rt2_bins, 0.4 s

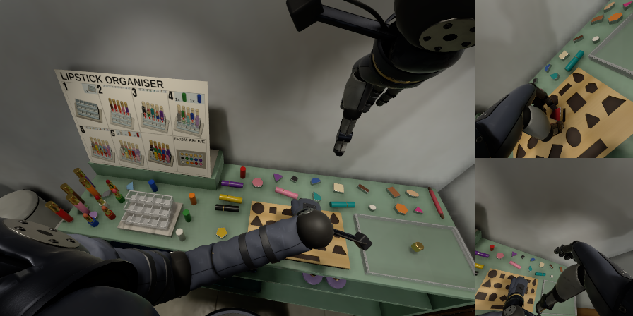R 441 -14 415, 0 0 -100, 100 0 0, 96, tips 15 -12 123, 21 106 124, 4 106 125, -13 107 122, -28 104 102. L 446 -36 36, -1 0 -100, -100 -10 1, 13, tips 15 -27 124, 15 -66 125, 7 -44 66, -10 -41 58, -22 -41 53. Base. Camera 121 31 641, 60 27 -75, 41 -91 0

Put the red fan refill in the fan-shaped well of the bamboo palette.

0 128 128 128 128 128 128 0 128 128 128 128 128 128 128 128 128 128 128 128 128 128 128 129 126 127 129 127 131 255 128 128 128 128 128 128 128 128 128 128 128 128 128 128 128 128 128 128
